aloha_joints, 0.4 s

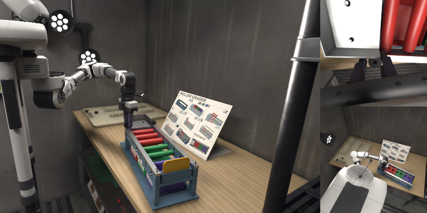R joints -51 105 82 133 74 85 -89, 569 -106 155, 1 0 -100, 11 -99 0, 32. Torso joints 637. Base. Camera 178 -1011 516, 52 81 -27, 85 -53 4
[-0.888, 1.831, 1.429, 2.317, 1.289, 1.491, -1.549, 0.29, 0.637, 0.000, 0.000, 0.000]

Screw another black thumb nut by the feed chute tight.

[-0.909, 1.839, 1.407, 2.390, 1.277, 1.481, -1.601, 0.28, 0.637, 0.000, 0.000, 0.000]
